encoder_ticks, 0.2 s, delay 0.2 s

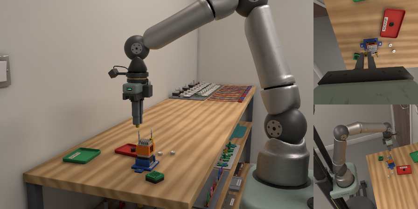R joints 32 15 50 109 -13 61 24, 472 82 160, 0 1 -100, -1 -100 -1, 11. Torso joints 432. Camera 59 998 414, 35 -92 -20, -93 -36 0
2412,2223,2612,3288,1901,2746,2316,11,432

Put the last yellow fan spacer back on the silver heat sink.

2421,2227,2602,3297,1896,2734,2302,0,432
